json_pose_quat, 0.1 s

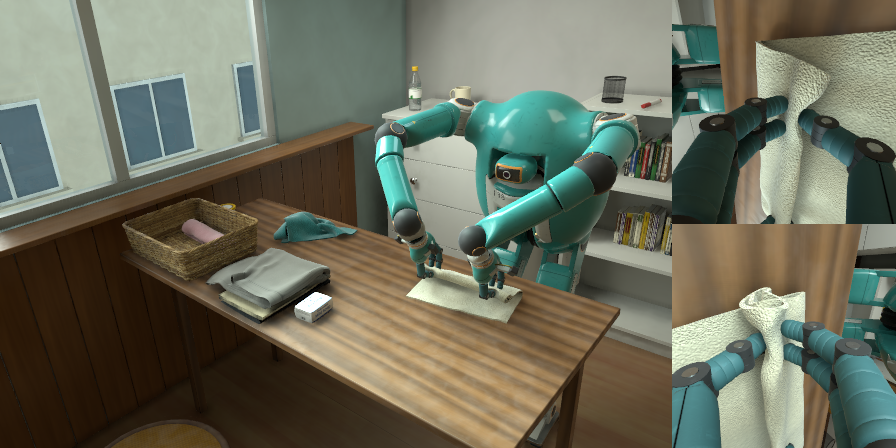R 431 -96 805, -59 -4 -81, -81 -5 59, 10, tips 0 -23 145, 12 5 146, -12 4 146. L 426 91 804, -59 -3 -81, 81 5 -59, 8, tips 0 21 145, 12 -5 147, -12 -5 146. Base. Camera 1610 655 1557, -66 -63 -40, -67 74 -6
{"right": {"position": [0.431, -0.096, 0.805], "rotation": [0.225, 0.692, -0.653, -0.211], "gripper": 0.010, "thumb": [0.000, -0.023, 0.145], "index": [0.012, 0.005, 0.146], "middle": [-0.012, 0.004, 0.146]}, "left": {"position": [0.426, 0.091, 0.804], "rotation": [0.215, -0.652, -0.692, 0.224], "gripper": 0.008, "thumb": [0.000, 0.021, 0.145], "index": [0.012, -0.005, 0.147], "middle": [-0.012, -0.005, 0.146]}, "base": [0.000, 0.000, 0.000]}

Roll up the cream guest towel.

{"right": {"position": [0.436, -0.095, 0.803], "rotation": [0.166, 0.708, -0.668, -0.157], "gripper": 0.043, "thumb": [0.000, -0.032, 0.146], "index": [0.012, 0.031, 0.147], "middle": [-0.012, 0.030, 0.147]}, "left": {"position": [0.431, 0.092, 0.802], "rotation": [0.163, -0.667, -0.707, 0.169], "gripper": 0.042, "thumb": [0.000, 0.032, 0.146], "index": [0.012, -0.030, 0.147], "middle": [-0.012, -0.031, 0.147]}}
